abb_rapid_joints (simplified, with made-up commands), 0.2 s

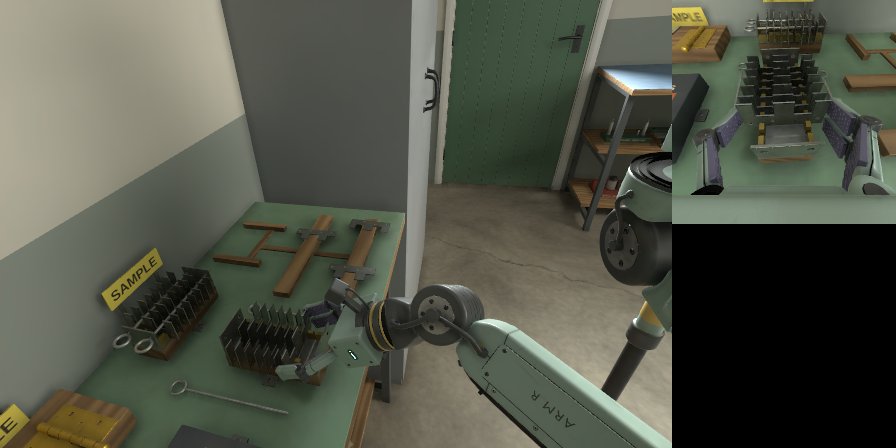R joints -101 79 87 138 131 50 -42, 712 160 905, 86 -6 -50, -7 -100 0, 99. Torso joints 617. Base. Camera 517 494 1356, 28 -80 -54, -96 -28 -9
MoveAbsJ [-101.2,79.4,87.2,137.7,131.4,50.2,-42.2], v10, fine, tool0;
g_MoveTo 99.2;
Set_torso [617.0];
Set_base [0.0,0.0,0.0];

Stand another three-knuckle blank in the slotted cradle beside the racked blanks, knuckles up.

MoveAbsJ [-100.9,79.3,87.7,137.4,131.9,50.4,-42.2], v20, fine, tool0;
g_MoveTo 87.3;
Set_base [0.1,0.1,0.0];
